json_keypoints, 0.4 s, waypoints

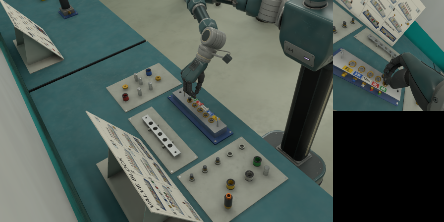R 451 -163 914, 0 0 -100, 100 1 0, 3, tips 15 39 124, 23 59 125, 7 54 125, -10 42 57, -22 41 52. Base. Camera 957 577 1733, -31 -63 -71, -84 54 -11
{"arm": {"points": [451.0, -163.5, 1033.8, 440.0, -163.5, 913.8, 462.7, -163.3, 913.8], "thumb": [15.0, 38.9, 124.0], "index": [23.4, 59.1, 124.9], "middle": [6.6, 53.9, 124.9], "ring": [-9.9, 42.1, 57.3], "little": [-22.0, 40.8, 52.2]}, "base": [0.0, 0.0, 0.000]}

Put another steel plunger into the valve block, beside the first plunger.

{"arm": {"points": [452.1, -167.5, 1018.0, 441.5, -167.9, 898.0, 461.5, -167.9, 897.9], "thumb": [16.1, 45.1, 122.3], "index": [23.2, 54.9, 123.6], "middle": [6.6, 52.3, 123.6], "ring": [-10.0, 41.4, 57.8], "little": [-21.7, 40.8, 52.2]}}
